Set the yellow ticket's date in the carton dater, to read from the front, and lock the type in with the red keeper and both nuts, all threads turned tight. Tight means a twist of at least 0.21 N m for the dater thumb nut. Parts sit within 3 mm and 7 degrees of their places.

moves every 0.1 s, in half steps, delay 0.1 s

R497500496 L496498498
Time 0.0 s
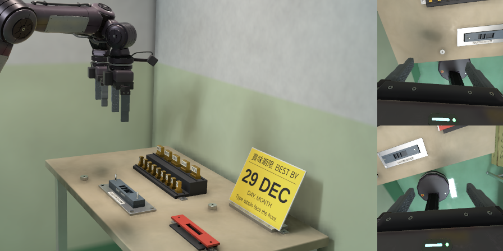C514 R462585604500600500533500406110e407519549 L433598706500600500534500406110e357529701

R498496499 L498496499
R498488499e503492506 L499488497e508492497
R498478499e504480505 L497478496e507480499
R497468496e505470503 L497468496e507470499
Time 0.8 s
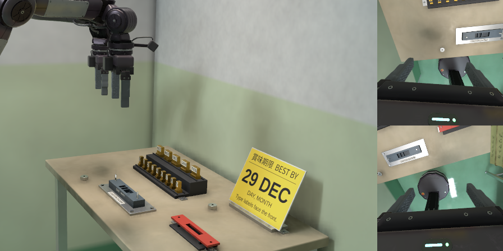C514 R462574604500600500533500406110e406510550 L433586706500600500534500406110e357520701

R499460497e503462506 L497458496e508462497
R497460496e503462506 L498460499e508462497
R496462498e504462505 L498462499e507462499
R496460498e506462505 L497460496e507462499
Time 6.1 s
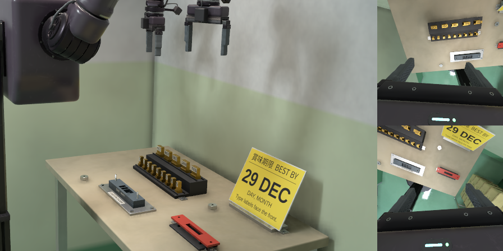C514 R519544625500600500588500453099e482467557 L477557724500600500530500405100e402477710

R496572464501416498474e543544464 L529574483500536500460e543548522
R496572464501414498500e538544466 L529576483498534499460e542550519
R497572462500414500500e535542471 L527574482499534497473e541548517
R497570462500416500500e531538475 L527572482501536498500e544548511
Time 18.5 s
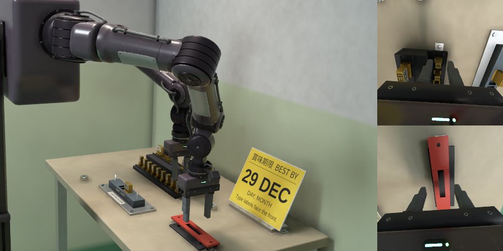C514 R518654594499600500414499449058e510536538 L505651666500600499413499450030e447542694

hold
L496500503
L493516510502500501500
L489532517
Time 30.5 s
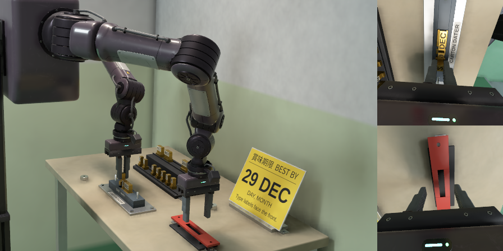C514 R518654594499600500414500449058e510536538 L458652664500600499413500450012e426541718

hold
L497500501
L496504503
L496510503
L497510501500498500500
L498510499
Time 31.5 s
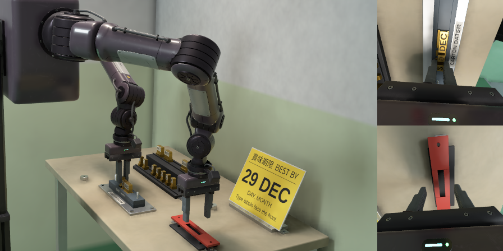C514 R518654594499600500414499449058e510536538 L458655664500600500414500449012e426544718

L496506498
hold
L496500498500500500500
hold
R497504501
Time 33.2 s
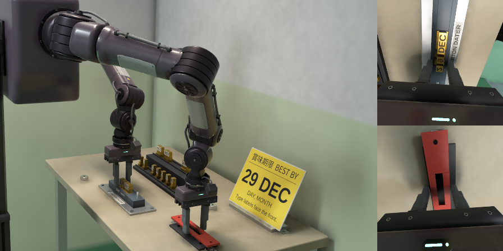C514 R517663594500600500413500450040e510542540 L458657664500600500414500449030e427545717

R497498501500500500490
R497494501500500500490 L497494505
R496476503500500500490 L493472521
R491454509 L486454545
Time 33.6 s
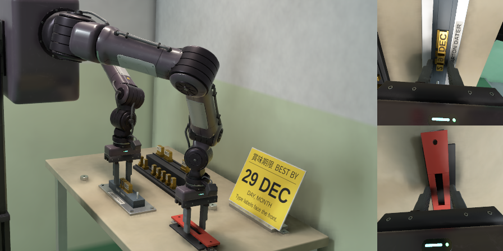C514 R517662594499600500413500450039e510542540 L457656665500600500414500449030e426544717

R472440528497500501500 L477458571e447456542
R452438549495498504500 L471470591500500500516e431458546
R438454567495498506500 L470476602e422464543
R431476577497500505500 L470478602
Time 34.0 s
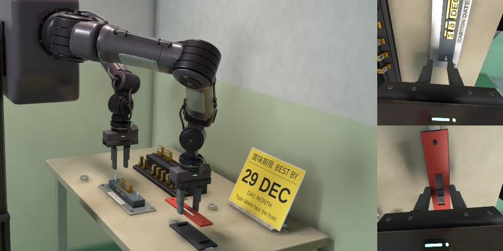C514 R510650602498600499414497450039e511538541 L453647682500600500414500449030e415536726

R428488578497500505500 L470478602e410486530
R429492576496500507500 L471478600500500500500e412490522
R428492578496500507500 L469478599e418492514
R428492578497500505500 L472478594e426498509
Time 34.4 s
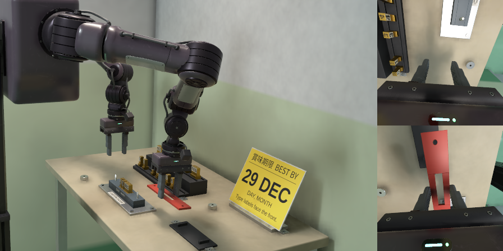C514 R495648619493600496414491450039e513541558 L447642704500600500414500449046e395531733

R431492577497500505500 L477482576
R429492576497500505500 L484486553
R430494574497498505500 L493492526
R432492575499498506500
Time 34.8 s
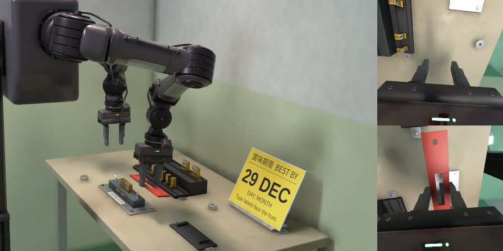C514 R479646637489599493414487450039e511545578 L442639720500600500414500449046e381530734

R432492575499500506500
R434494572497500505500
R445500559498500504500
R459504544501500503500
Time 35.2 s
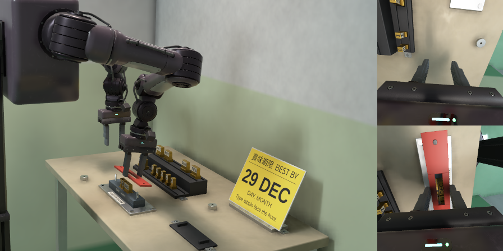C514 R465646654485598490415482450039e504548596 L443639720500600500414500449046e381530734

R478508520501500503500
R495508502
R500508496
R502508496
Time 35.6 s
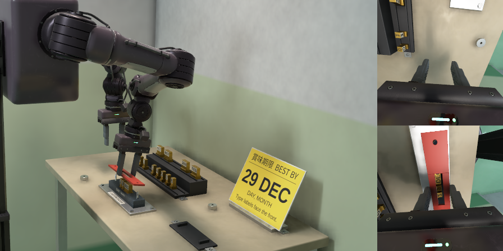C514 R461648658483598490415481450039e499550603 L442639720500600500414500449046e381530734

R499506497
R499504497
R499504497
hold
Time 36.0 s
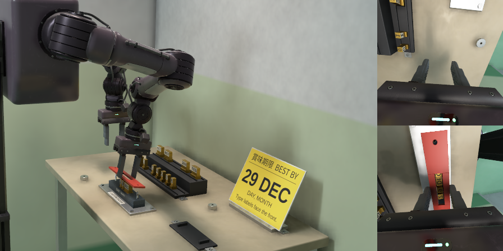C514 R461649658483598491415481450039e499551603 L442639720500600500414500449046e381530734

R500500496
hold
hold
hold
hold
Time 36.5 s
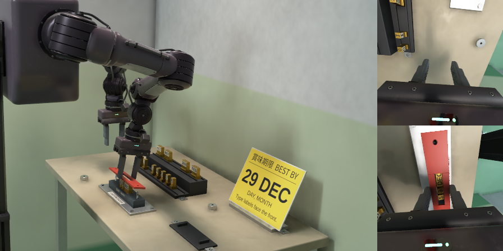C514 R461650658483598491415481450039e499551603 L443639720500600500414500449046e381530734

hold
L500498496
R500500496 L503496495
hold
L500498496
hold
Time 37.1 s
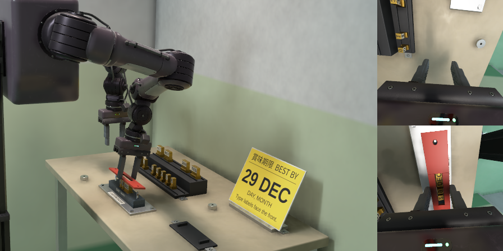C514 R461650658483598491415481450039e499551603 L443639720500600500414500449046e381530734

hold
hold
R503502495498502499500
R504506493
R500506496
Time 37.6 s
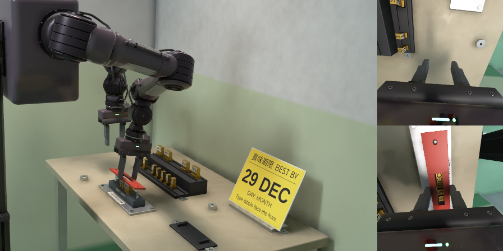C514 R462651658484598490415481451039e499552603 L443639719500600500414500449046e382530734

R499504497
R497502496
hold
R496500495
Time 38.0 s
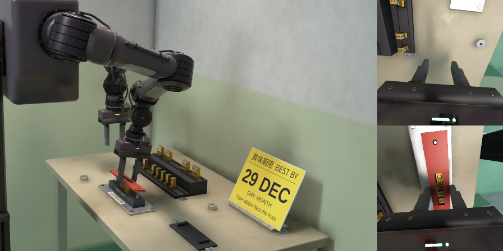C514 R462652658484598490415481451039e498552603 L443639719500600500414500449046e382530734

R497502496502500496500
R499502497505500491500
R499502497508500488500
R499502497510500485500
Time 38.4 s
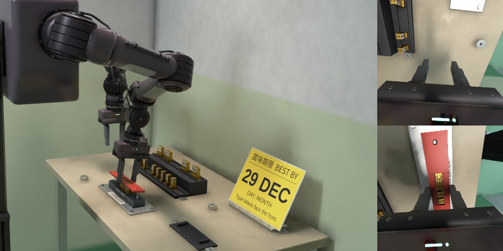C514 R461653658488599492414486451039e498552603 L443639719500600500414500449046e381530734

R502504496510500485500
R501504498508500484500
R499506497506500488500
R499508497
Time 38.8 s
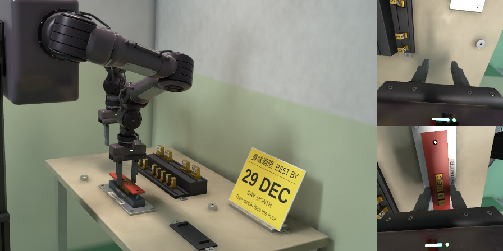C514 R462654658499600499413499450039e498552602 L443639719500600500414500449046e381530734

R500510496
R499510497
R499508497 L499498497
R499508497
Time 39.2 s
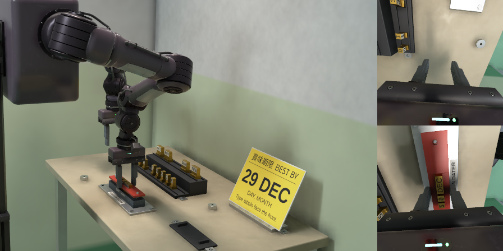C514 R462656657500600499413500450039e498553603 L443639719500600500414500449046e382530734

R497510496
R497510496
R499508497
hold
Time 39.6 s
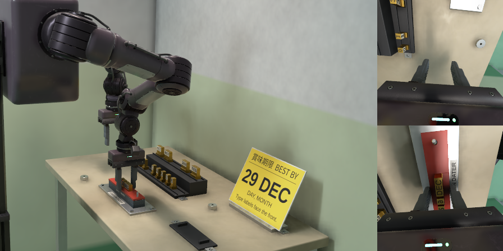C514 R461659657500600500413500450039e497555603 L443639720500600500414500449046e381530734

hold
R499498497
hold
hold
hold
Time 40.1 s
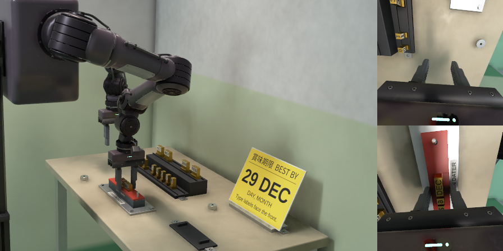C514 R461659658500600500413500450039e497555603 L443639720500600500414500449046e382530734

R499498497500500500515
hold
hold
hold
R502494496 L498500495500498500500
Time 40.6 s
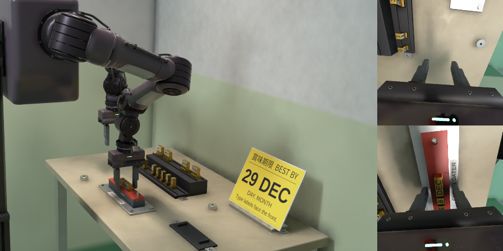C514 R461659658500600499413500450054e497555603 L443639719500600500414500449046e381530734

R507472495 L486506484500486500500
R520450492 L474514471500474500500
R550450485 L469518464500468500500
R581466479500500500492 L469520464500468500500
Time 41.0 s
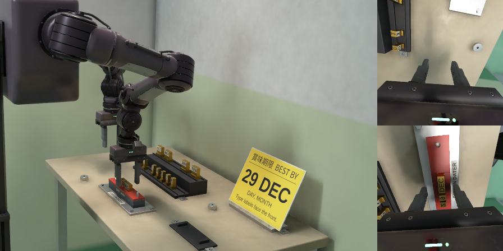C514 R464653657500600500413500450054e500551601 L440641717500600500420500441046e380531734

R596484475 L469520464500466500500
R599498474 L469520464500466500500
R599504474500498500500 L469520464500468500500
R598506476 L468522466500466500500
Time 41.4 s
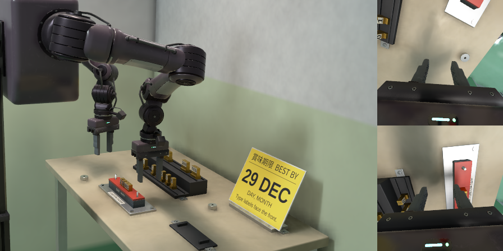C514 R483649652500600499413500450054e507546591 L434646709500600500438500422046e377535734

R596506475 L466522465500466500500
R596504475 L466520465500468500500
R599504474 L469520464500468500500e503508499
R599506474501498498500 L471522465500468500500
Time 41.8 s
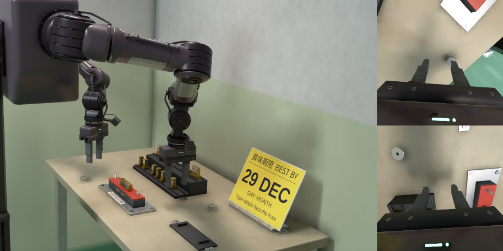C514 R505650647500600499414499449046e510543584 L426651702500600500459500409046e374538733

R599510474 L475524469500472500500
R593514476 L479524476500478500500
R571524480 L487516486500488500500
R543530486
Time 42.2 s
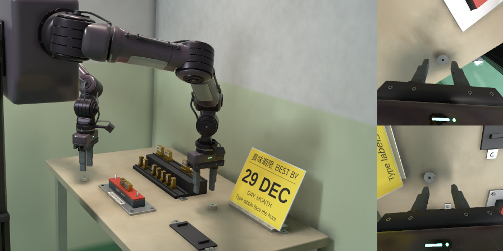C514 R527653642500600500414500448046e510543582 L421656696500600500480500402046e374540733

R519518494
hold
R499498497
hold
